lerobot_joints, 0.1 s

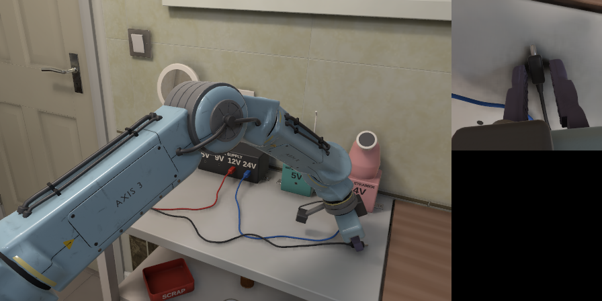R joints 17 61 -11 66 -27 42 47, 698 -333 18, 17 -42 -89, -92 -38 0, 22. Torso joints 470. Base. Camera -16 -365 522, 81 41 -42, 45 -89 2
{"j1.pos": 17.3, "j2.pos": 60.7, "j3.pos": -11.1, "j4.pos": 65.9, "j5.pos": -27.0, "j6.pos": 41.7, "j7.pos": 47.2, "grip.pos": 30, "t1.pos": 469.6, "forward.pos": 0.0, "left.pos": 0.0, "turn_left.pos": 0.0}

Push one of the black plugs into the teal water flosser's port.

{"j1.pos": 17.3, "j2.pos": 61.0, "j3.pos": -11.1, "j4.pos": 66.0, "j5.pos": -26.9, "j6.pos": 41.2, "j7.pos": 47.5, "grip.pos": 30, "t1.pos": 469.6, "forward.pos": 0.0, "left.pos": 0.0, "turn_left.pos": 0.0}
